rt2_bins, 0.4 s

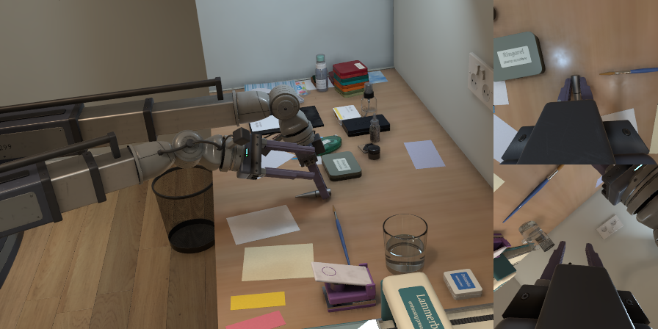R 758 17 173, 95 6 -30, 16 72 67, 40. L 804 161 18, 30 -1 -96, -3 -100 0, 16. Camera 636 -1059 769, 0 88 -48, 99 -7 -12

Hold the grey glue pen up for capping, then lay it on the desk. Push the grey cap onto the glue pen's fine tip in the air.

0 128 128 128 128 128 128 127 127 128 127 128 132 128 126
